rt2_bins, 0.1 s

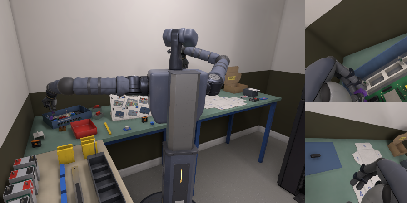R 561 -180 329, 0 1 -100, 88 -47 0, 29, tips 15 25 124, 24 69 125, 7 69 125, -10 40 66, -21 39 60. L 391 796 92, 5 2 -100, -73 -68 -6, 2, tips 15 -38 123, 24 -55 126, 6 -56 125, -10 -43 56, -22 -42 51. Base. Camera -870 237 547, 94 -12 -31, -12 -99 1

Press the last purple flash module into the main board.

0 128 128 128 128 128 128 177 128 128 128 128 128 128 128 128 128 128 128 128 128 128 128 128 128 121 128 128 128 255 128 128 128 128 128 128 128 128 128 128 128 128 128 128 128 128 128 128
